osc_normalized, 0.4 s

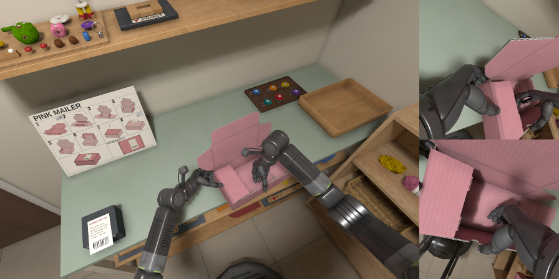R 451 -131 863, -64 14 -76, 76 -3 -65, 71, tips 14 3 124, 21 89 126, 4 89 125, -13 91 121, -27 91 109. L 522 35 887, -10 -92 -38, -90 -8 43, 76, tips 12 1 124, 21 -90 126, 4 -92 126, -13 -88 121, -27 -88 109. Base. Camera 169 130 1640, 58 -13 -80, -28 -96 -4

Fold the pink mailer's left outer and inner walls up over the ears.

[-0.002, 0.002, 0.002, 0.000, 0.000, 0.000, -0.61, 0.006, 0.002, -0.003, 0.004, 0.006, -0.003, 0.002, 0.006, 0.000, 0.000, 0.000, 0.000, 0.000, 0.000, 0.000, -0.014, -0.002, -0.007, 0.008, -0.062, 0.032, -0.54, -0.002, 0.008, 0.004, 0.000, -0.001, -0.006, 0.000, 0.000, 0.000, 0.000, 0.000, 0.000, 0.000, 0.000, 0.000, 0.000, 0.000, 0.000]
